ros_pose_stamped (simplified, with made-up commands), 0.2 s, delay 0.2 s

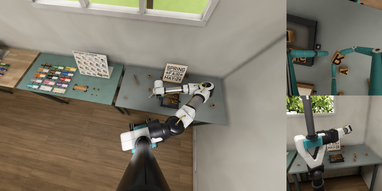R 398 -250 50, 1 1 -100, 66 75 1, 43, tips 0 -27 171, 25 13 172, -26 13 173. Base. Camera 33 -22 1123, 35 -8 -93, -24 -97 0
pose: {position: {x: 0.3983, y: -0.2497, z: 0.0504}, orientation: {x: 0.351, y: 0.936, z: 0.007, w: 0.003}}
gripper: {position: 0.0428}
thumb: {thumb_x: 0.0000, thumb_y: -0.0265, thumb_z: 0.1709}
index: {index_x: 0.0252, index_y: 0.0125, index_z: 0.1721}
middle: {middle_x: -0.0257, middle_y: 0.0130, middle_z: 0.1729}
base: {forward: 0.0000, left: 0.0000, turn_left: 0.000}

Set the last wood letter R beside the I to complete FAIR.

pose: {position: {x: 0.3383, y: -0.3461, z: 0.0472}, orientation: {x: 0.253, y: 0.967, z: 0.009, w: 0.002}}
gripper: {position: 0.0282}
thumb: {thumb_x: 0.0000, thumb_y: -0.0264, thumb_z: 0.1709}
index: {index_x: 0.0210, index_y: 0.0118, index_z: 0.1707}
middle: {middle_x: -0.0217, middle_y: 0.0118, middle_z: 0.1715}
base: {forward: -0.0001, left: 0.0001, turn_left: 0.000}
